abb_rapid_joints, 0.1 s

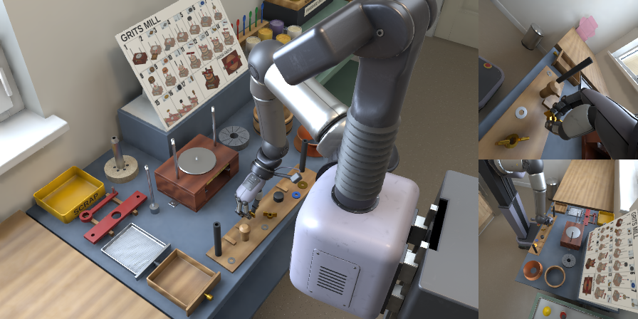R joints 111 26 -22 108 -99 49 1, 340 -266 804, 0 0 -100, 39 92 0, 8, tips 13 28 104, 20 48 105, 5 49 105, -9 36 48. Torso joints 828. Base. Camera -7 499 1795, 32 -65 -69, -90 -44 -1
MoveAbsJ [111.5,25.6,-21.8,107.6,-98.5,48.6,0.6], vmax, fine, tool0;
g_MoveTo 8.2;
Set_thumb [12.7,27.7,104.2];
Set_index [20.2,47.7,105.3];
Set_middle [4.7,49.2,105.3];
Set_ring [-8.7,35.5,48.0];
Set_torso [828.0];
Set_base [0.0,0.0,0.0];

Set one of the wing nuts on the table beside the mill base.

MoveAbsJ [113.3,23.2,-20.8,107.9,-97.4,47.7,4.2], vmax, fine, tool0;
g_MoveTo 0.0;
Set_thumb [13.6,37.8,101.3];
Set_index [19.0,43.4,103.5];
Set_middle [4.9,43.9,102.8];
Set_ring [-8.7,36.1,46.7];
